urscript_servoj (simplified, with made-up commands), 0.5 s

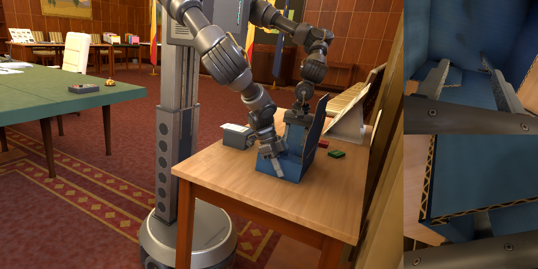R joints 58 21 -115 90 -28 -54 133, 499 -130 24, 51 4 -86, -8 100 0, 9. L joints 71 7 -111 81 -64 -15 79, 464 75 81, 0 0 -100, -100 -9 0, 60. Torso joints 896. Base. Camera 781 -1012 469, -55 76 -35, 79 61 7
right: servoj([1.0189, 0.3660, -1.9992, 1.5625, -0.4811, -0.9357, 2.3273])
right: rq_move(233)
left: servoj([1.2435, 0.1276, -1.9395, 1.4220, -1.1187, -0.2621, 1.3835])
left: rq_move(117)
set_torso([0.896])
set_base([0.000, 0.000, 0.0000])

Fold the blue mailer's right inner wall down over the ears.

right: servoj([1.0078, 0.3532, -2.0386, 1.5259, -0.4053, -0.9327, 2.2924])
right: rq_move(240)
left: servoj([1.2933, 0.3033, -1.8422, 1.6628, -1.1501, -0.3018, 1.6763])
left: rq_move(116)
set_torso([0.895])
